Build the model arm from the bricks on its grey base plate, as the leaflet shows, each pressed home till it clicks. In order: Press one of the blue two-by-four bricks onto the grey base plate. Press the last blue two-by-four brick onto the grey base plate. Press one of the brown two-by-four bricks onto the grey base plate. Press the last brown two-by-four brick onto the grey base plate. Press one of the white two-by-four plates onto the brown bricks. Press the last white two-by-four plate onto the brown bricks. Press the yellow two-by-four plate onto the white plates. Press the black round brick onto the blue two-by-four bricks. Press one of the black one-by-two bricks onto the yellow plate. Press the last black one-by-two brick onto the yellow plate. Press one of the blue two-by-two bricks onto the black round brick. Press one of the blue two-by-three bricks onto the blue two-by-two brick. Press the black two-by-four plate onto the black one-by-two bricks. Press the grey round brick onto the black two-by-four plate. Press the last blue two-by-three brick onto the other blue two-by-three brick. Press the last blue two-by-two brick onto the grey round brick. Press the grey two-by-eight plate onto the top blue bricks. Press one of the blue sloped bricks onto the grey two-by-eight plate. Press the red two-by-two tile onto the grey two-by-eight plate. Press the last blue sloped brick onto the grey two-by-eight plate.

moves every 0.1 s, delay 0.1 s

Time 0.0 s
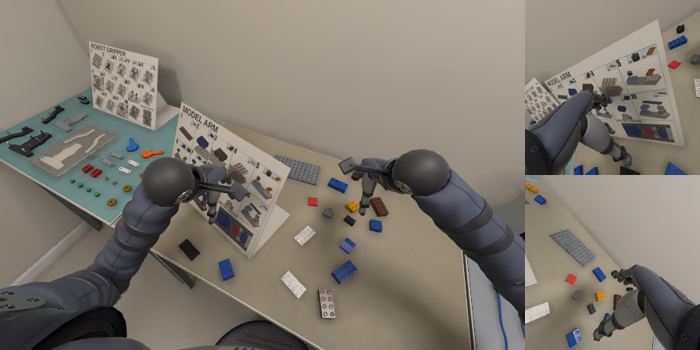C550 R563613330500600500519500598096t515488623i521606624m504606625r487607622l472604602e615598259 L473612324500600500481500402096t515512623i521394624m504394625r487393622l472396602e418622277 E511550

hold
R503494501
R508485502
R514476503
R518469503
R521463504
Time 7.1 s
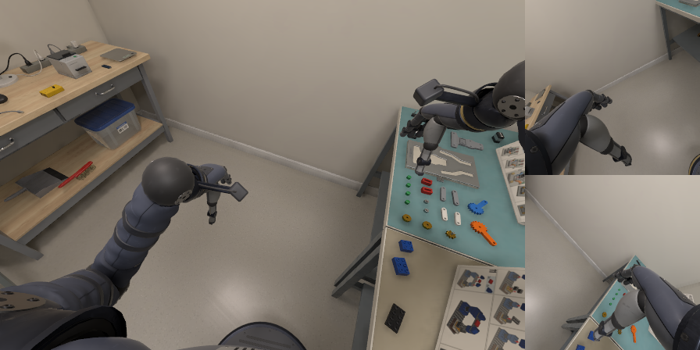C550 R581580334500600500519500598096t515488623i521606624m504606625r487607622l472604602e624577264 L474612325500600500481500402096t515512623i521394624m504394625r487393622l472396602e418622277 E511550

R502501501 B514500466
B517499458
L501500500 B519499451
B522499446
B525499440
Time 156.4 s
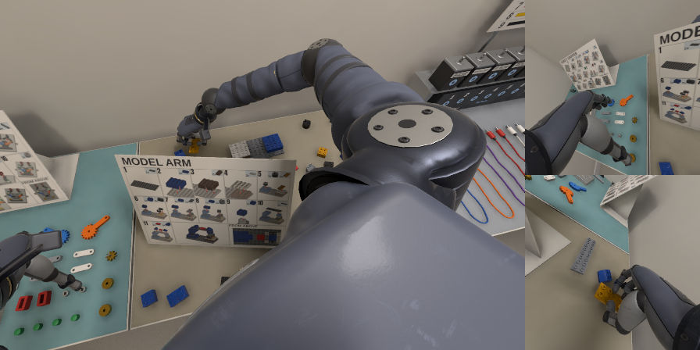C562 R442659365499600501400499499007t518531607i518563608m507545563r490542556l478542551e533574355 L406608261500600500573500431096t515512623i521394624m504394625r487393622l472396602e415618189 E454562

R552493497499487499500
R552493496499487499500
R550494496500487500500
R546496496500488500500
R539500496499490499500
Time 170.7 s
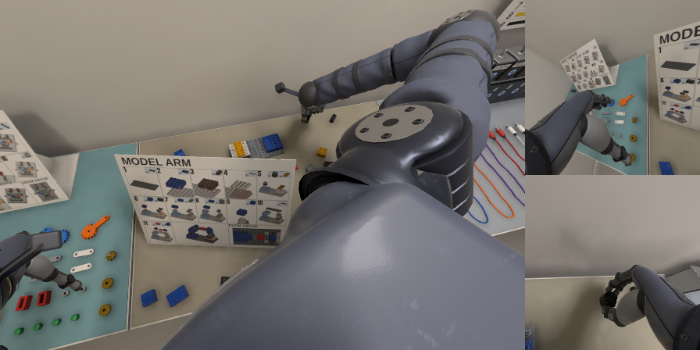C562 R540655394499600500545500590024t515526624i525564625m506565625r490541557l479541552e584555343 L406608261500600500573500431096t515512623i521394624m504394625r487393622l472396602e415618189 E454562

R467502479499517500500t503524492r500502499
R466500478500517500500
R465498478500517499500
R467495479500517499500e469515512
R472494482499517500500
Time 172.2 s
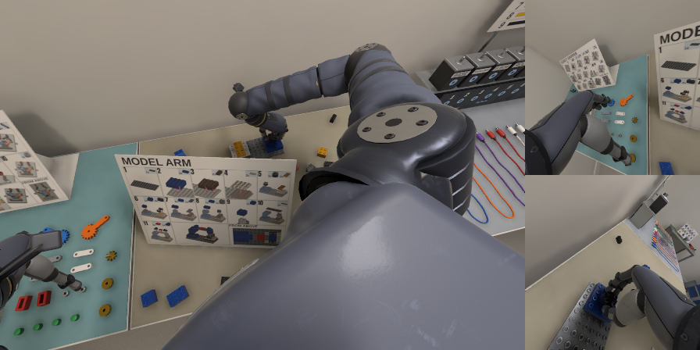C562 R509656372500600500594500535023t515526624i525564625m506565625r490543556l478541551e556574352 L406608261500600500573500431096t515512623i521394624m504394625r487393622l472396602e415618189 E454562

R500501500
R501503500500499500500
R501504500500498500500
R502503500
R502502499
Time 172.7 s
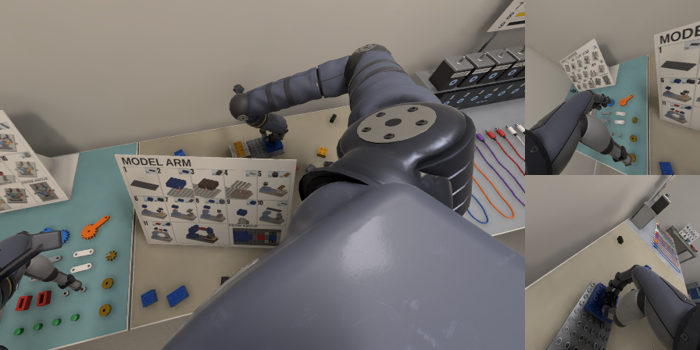C562 R510657372500600500593500537023t515526624i525564625m506565625r490543556l478541551e556574352 L406608261500600500573500431096t515512623i521394624m504394625r487393622l472396602e415618189 E454562

R501502499
R500502500
R500502500
hold
hold
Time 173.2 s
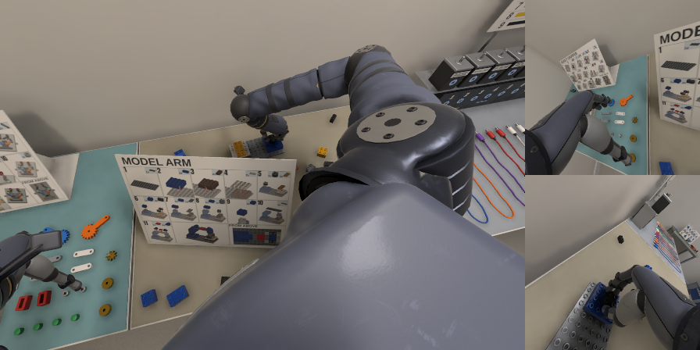C562 R510658372500600500593500537023t516526624i525564625m506564625r490543556l478541551e556575352 L406608261500600500573500431096t515512623i521394624m504394625r487393622l472396602e415618189 E454562

R500499500t502528490i497485495m500487495
R500498500t504538483i496480492m500482492
R500500500t504539483i496479492
R500502500t504540482i496477491m499480491
R500504499
R500505499
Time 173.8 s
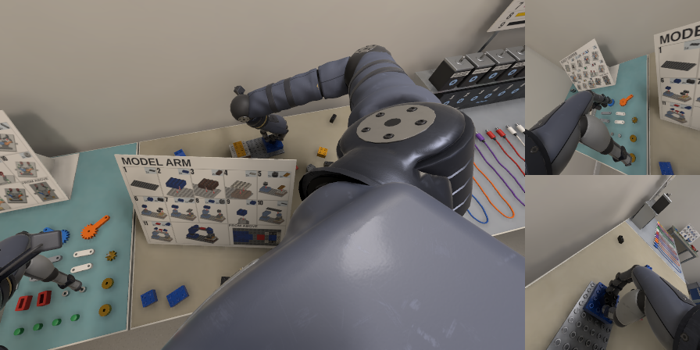C562 R510658373500600500593500537023t515526624i523565625m507565625r490543556l478541551e556575352 L406608261500600500573500431096t515512623i521394624m504394625r487393622l472396602e415618189 E454562

R500508499
R501510499
R501510499
R501510499
hold
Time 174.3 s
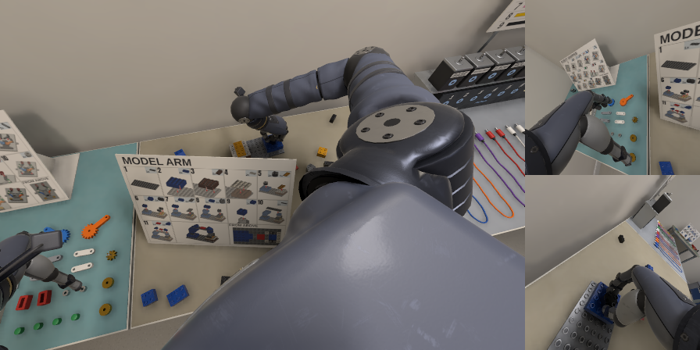C562 R510659373500600501593500537023t515526624i522565625m507565625r490543556l478541551e556576352 L406608261500600500573500431096t515512623i521394624m504394625r487393622l472396602e415618190 E454562

hold
R501507499
R500504499e498499501
R500502499e498497502
R500500499t503532488i499483494m499484493
R500499499t501511497i500494498m499494498
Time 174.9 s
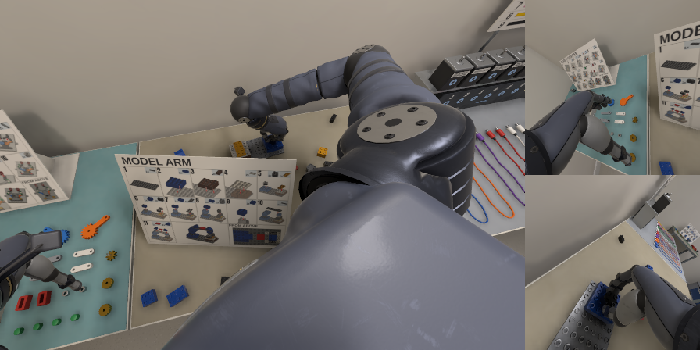C562 R510659373500600501593500537023t515526624i522565625m507565625r490543556l478541551e556574352 L406608261500600500573500431096t515512623i521394624m504394625r487393622l472396602e415618189 E454562

Rt500499500i500501500m500501500
Rt500498500i499502500m500502500
Rt500497500i499503500m501503500
Rt500497500i499504500m500504500
Rt500493500i500509500m500509500r500498503l500499502
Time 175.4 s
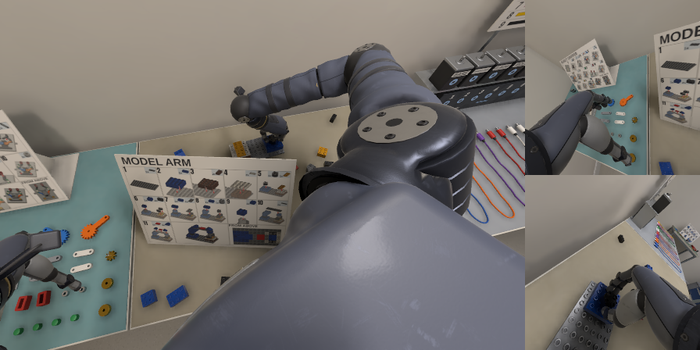C562 R510659372500600500593500537029t515523624i523567625m507567625r490543556l478541551e556574352 L406608261500600500573500431096t515512623i521394624m504394625r487393622l472396602e415617189 E454562

Rt500495500i501507500l500498505
Rt500497500m500505500r500498507l500499504
Rr500500504
R500495500t500501500r500500503l501500502
R500486500r500500502
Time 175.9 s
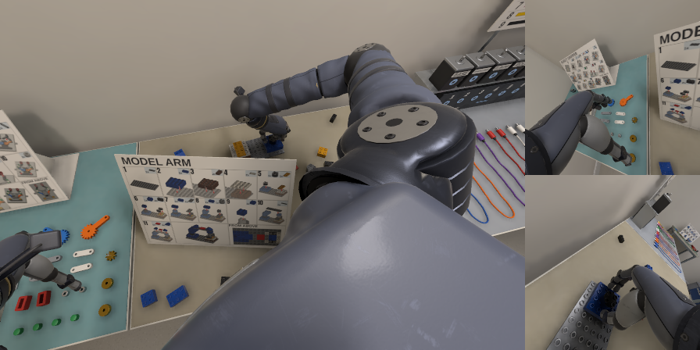C562 R510659372500600500593500537043t515517624i523575625m507576625r490541562l478540556e556574352 L406608261500600500573500431096t515512623i521394624m504394625r487393622l472396602e415617189 E454562

R500480500r500500502
R500482500r500500502l500500502
R500488500r500500502
R500494500
Rr500499501l500500501
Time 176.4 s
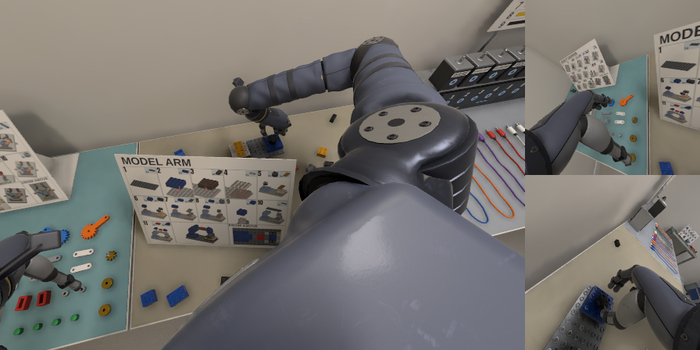C562 R510651372500600500593500537042t515518624i523575625m507576625r490541565l478540558e558571352 L406608261500600500573500431096t515512623i521394624m504394625r487393622l472396602e415617189 E454562

hold
hold
Rt500499500i500502500m499499500
Rt500493502i499509502m499489495
Rt500482501i496520501m498475479
Rt500475499i494524499m500470459
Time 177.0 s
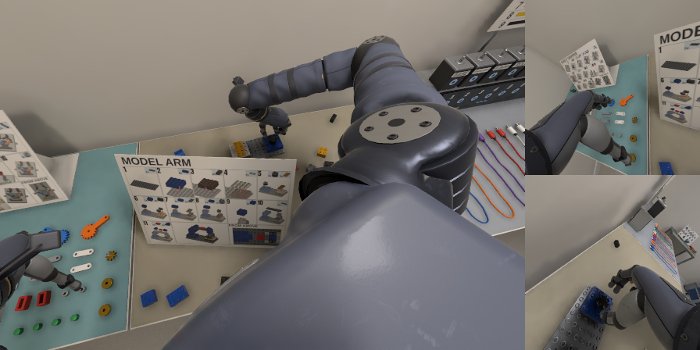C562 R510650372500600500593500537046t515514625i523582627m506569622r490540566l478540559e558571352 L406608261500600500573500431096t515512623i521394624m504394625r487393622l472396602e415617189 E454562

Rt500477497i494520496m501480460
Ri496511497m501493476
Rm500498491
Ri499503499m500500495
Rm500501495
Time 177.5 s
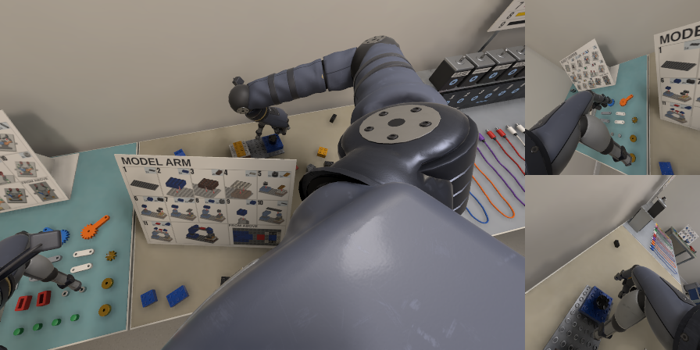C562 R510650372500600500593500537070t515488623i516605624m506542578r490540566l478540559e558571352 L406608261500600500573500431096t515512623i521394624m504394625r487393622l472396602e415617189 E454562

R500499501500499500500t500512502i499493502
R498495503500495500500t500517502i500489502
R496491505500491500500t500516501i500489501
R495489506500487500500t500511500i500489500
R494488508500484500500t500511500i500490500
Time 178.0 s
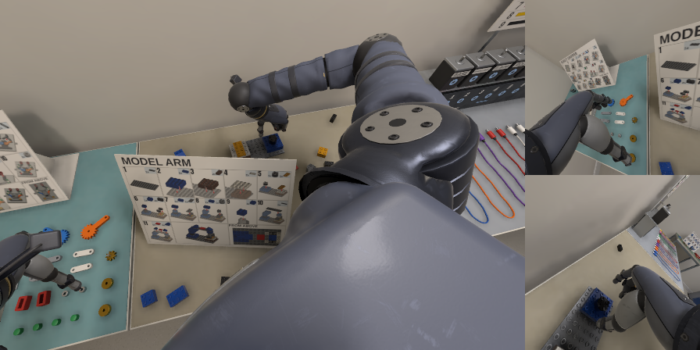C562 R509648374500600500589500546049t515505625i515594626m506544574r490540566l478540559e559570353 L406608261500600500573500431096t515512623i521394624m504394625r487393622l472396602e415617189 E454562

R493487510500483500500t500507500i500489500
R493487510500482500500t500506500i500489500
R494487509500481500500i500497500
R495487508500482500500t500502500i500496500
R496488508501482500500t500502500
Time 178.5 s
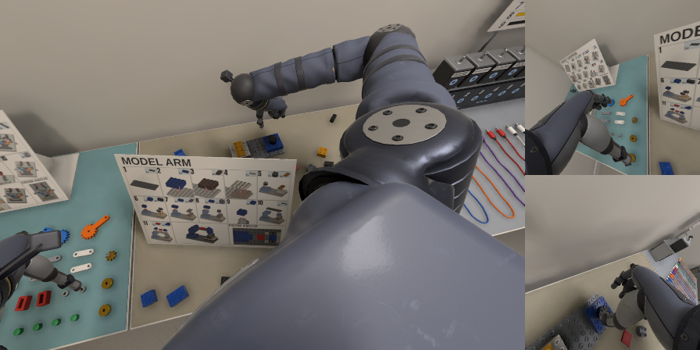C562 R505641379500600499569500573032t515514625i515580626m506544574r490540566l478540559e562566352 L406608261500600500573500431096t515512623i521394624m504394625r487393622l472396602e415617189 E454562

R497490506501482501500t500505499i500491499
R498492504500482501500t500501500i500499500
R500493503500482500500
R502494502500482500500t500499500
R503495501500482500500
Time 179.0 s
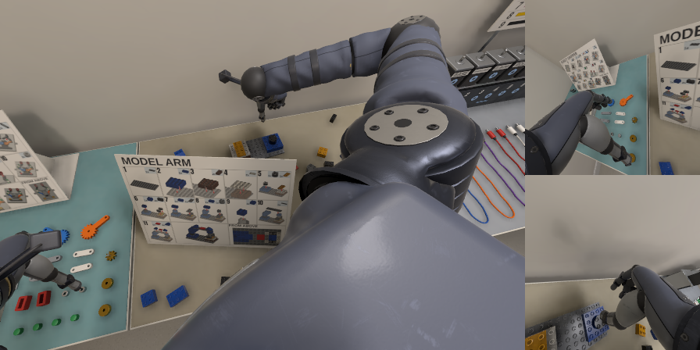C562 R504636382500600500540500592029t515516625i515577626m506544574r490540566l478540559e569561351 L406608261500600500573500431096t515512623i521394624m504394625r487393622l472396602e415617189 E454562

R504495500500482500500
R505496499500482500500
R507498497500482500500
R508499496500481500500
R508499496500481501500
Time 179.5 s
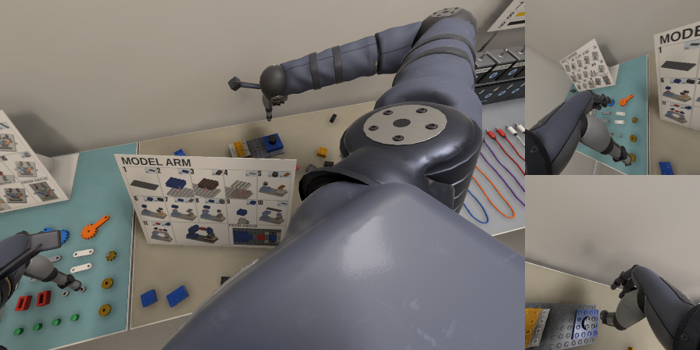C562 R507634381501600500506500600029t515517624i515577626m506544574r490540566l478540559e579556346 L406608261500600500573500431096t515512623i521394624m504394625r487393622l472396602e415617189 E454562

R509500495500482501500
R511501493500482500500
R512502492500482500500
R512503492500482500500
R513504491500482500500
